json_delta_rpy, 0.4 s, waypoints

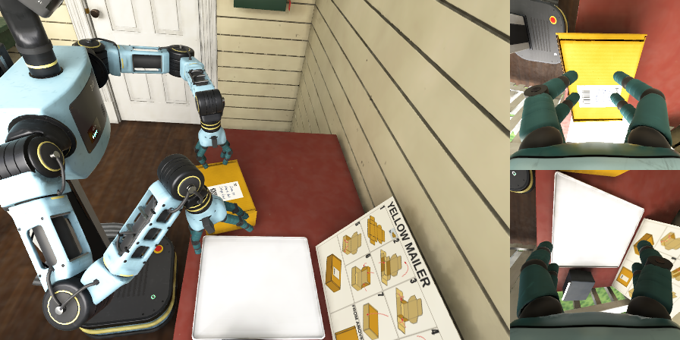R 439 -306 1004, 33 5 -94, 93 16 34, 112, tips 18 -66 131, 19 66 131, -19 67 131, -19 -66 131. L 434 24 940, 5 0 -100, 99 16 4, 48, tips 18 33 131, 19 -31 131, -19 -32 131, -19 32 131. Base. Camera 419 -695 1594, 15 70 -69, 99 -14 8

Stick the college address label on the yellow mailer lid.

{"right": {"position": {"x": -0.1, "y": -0.1, "z": -0.3}, "rotation": {"roll": -0.1, "pitch": 0.0, "yaw": 0.0}, "thumb": {"thumb_x": 0.1, "thumb_y": 0.6, "thumb_z": -0.1}, "index": {"index_x": 0.0, "index_y": 0.5, "index_z": 0.1}, "middle": {"middle_x": 0.0, "middle_y": -0.1, "middle_z": 0.1}, "ring": {"ring_x": 0.0, "ring_y": 0.1, "ring_z": 0.1}}, "left": {"position": {"x": -33.4, "y": 90.6, "z": 32.5}, "rotation": {"roll": 0.4, "pitch": 0.6, "yaw": 0.0}, "grip": 0.76, "thumb": {"thumb_x": 0.0, "thumb_y": 22.1, "thumb_z": 0.2}, "index": {"index_x": 0.0, "index_y": -23.5, "index_z": 0.1}, "middle": {"middle_x": 0.0, "middle_y": -23.2, "middle_z": 0.1}, "ring": {"ring_x": 0.0, "ring_y": 22.6, "ring_z": 0.2}}, "base": {"forward": 0.0, "left": -0.1, "turn_left": 0.0}}
